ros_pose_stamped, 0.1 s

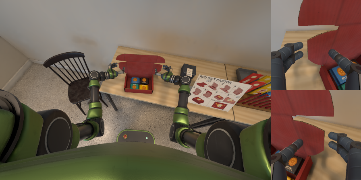R 654 -164 992, 87 37 -34, 39 -92 0, 56, tips 0 -37 146, 12 35 147, -12 36 146. L 652 171 993, 87 -36 -34, -39 -92 0, 56, tips 0 37 145, 12 -36 147, -12 -36 147. Base. Camera 97 4 1694, 44 3 -90, 7 -100 0
right_pose: {position: {x: 0.6539, y: -0.1644, z: 0.9923}, orientation: {x: -0.803, y: -0.162, z: -0.562, w: 0.114}}
right_gripper: {position: 0.0558}
right_thumb: {thumb_x: 0.0000, thumb_y: -0.0372, thumb_z: 0.1457}
right_index: {index_x: 0.0115, index_y: 0.0355, index_z: 0.1467}
right_middle: {middle_x: -0.0115, middle_y: 0.0359, middle_z: 0.1464}
left_pose: {position: {x: 0.6525, y: 0.1714, z: 0.9933}, orientation: {x: 0.802, y: -0.163, z: 0.564, w: 0.112}}
left_gripper: {position: 0.0561}
left_thumb: {thumb_x: 0.0000, thumb_y: 0.0373, thumb_z: 0.1453}
left_index: {index_x: 0.0115, index_y: -0.0360, index_z: 0.1466}
left_middle: {middle_x: -0.0115, middle_y: -0.0357, middle_z: 0.1466}
base: {forward: 0.0000, left: 0.0000, turn_left: 0.000}

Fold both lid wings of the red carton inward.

right_pose: {position: {x: 0.6717, y: -0.1577, z: 0.9924}, orientation: {x: -0.793, y: -0.185, z: -0.565, w: 0.133}}
right_gripper: {position: 0.0566}
right_thumb: {thumb_x: 0.0000, thumb_y: -0.0377, thumb_z: 0.1457}
right_index: {index_x: 0.0115, index_y: 0.0353, index_z: 0.1467}
right_middle: {middle_x: -0.0115, middle_y: 0.0358, middle_z: 0.1464}
left_pose: {position: {x: 0.6701, y: 0.1649, z: 0.9943}, orientation: {x: 0.794, y: -0.188, z: 0.564, w: 0.132}}
left_thumb: {thumb_x: 0.0000, thumb_y: 0.0372, thumb_z: 0.1452}
left_index: {index_x: 0.0115, index_y: -0.0363, index_z: 0.1466}
left_middle: {middle_x: -0.0115, middle_y: -0.0363, middle_z: 0.1469}
